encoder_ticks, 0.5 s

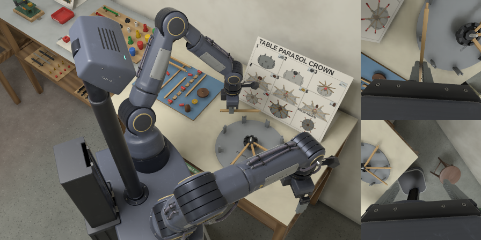R joints 1 8 6 100 -21 76 19, 404 -261 331, 0 0 -100, -15 -99 0, 110. L joints 9 36 6 106 -37 43 0, 450 241 108, -1 1 -100, -40 -91 -1, 7. Torso joints 587. Base. Camera 3 -648 1364, 15 59 -80, 94 -34 -8
2061,2134,2115,3181,1805,2908,2268,110,2148,2461,2111,3255,1632,2532,2051,7,587,0,0,2048

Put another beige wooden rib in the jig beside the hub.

2062,2133,2115,3181,1806,2908,2267,110,1964,2624,2107,3066,1679,2603,2263,0,587,0,0,2048
